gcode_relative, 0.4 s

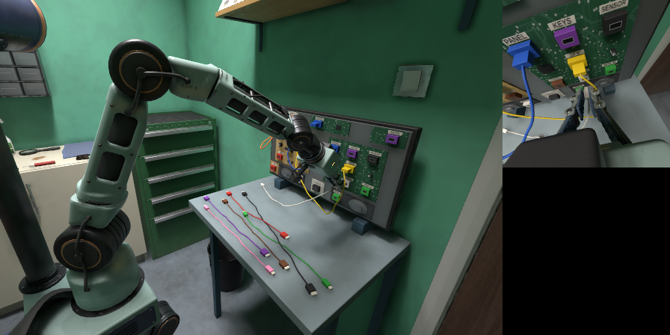R 657 -227 173, 73 -10 -67, -14 -99 -1, 12. Base. Camera -14 -516 488, 65 67 -37, 72 -69 2

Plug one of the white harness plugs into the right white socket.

G91 G1 X0.0 Y0.0 Z0.0 A0.0 B0.0 C0.0 S0.0
